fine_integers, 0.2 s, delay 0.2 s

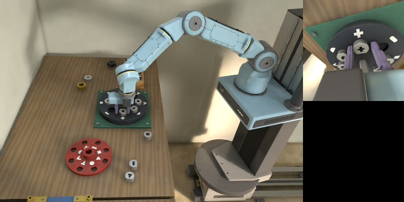R 703 20 54, 0 0 -100, 97 -25 0, 39. Camera 926 880 880, -28 -71 -65, -95 30 7
70257,1969,5416,24819,19224,-13,3883

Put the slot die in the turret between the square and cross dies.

70405,5059,8237,24817,19224,-8,3883
